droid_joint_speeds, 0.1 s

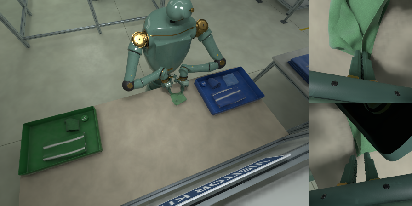R joints 57 34 -101 134 44 -98 45, 314 -51 44, 44 26 -86, 90 -6 44, 16. L joints 64 28 -108 127 51 -104 52, 338 62 24, 46 -10 -88, -89 -2 -46, 2. Torso joints 343. Base. Camera 870 -439 1094, -42 19 -89, 34 94 4

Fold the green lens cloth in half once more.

[0.45, 0.11, 0.35, 0.00, 1.09, 0.24, -0.35, 0.85, 0.00, 0.00, 0.00, 0.00, 0.00, -0.01, 0.00, 0.96, 0.000, 0.000, 0.000, 0.00]
